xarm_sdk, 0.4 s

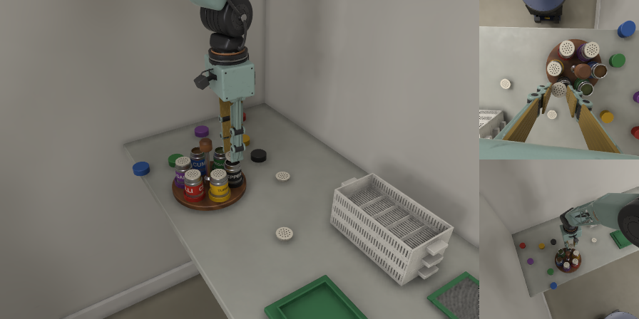R 807 174 144, -1 -2 -100, 12 99 -2, 40. Camera 406 -578 694, 40 72 -57, 86 -50 -3
arm.set_servo_cartesian([806.8, 173.7, 143.9, -179.0, -0.3, 173.4])
arm.set_gripper_position(192)

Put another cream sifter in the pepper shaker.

arm.set_servo_cartesian([811.9, 190.7, 129.0, -180.0, 0.0, 173.5])
arm.set_gripper_position(145)
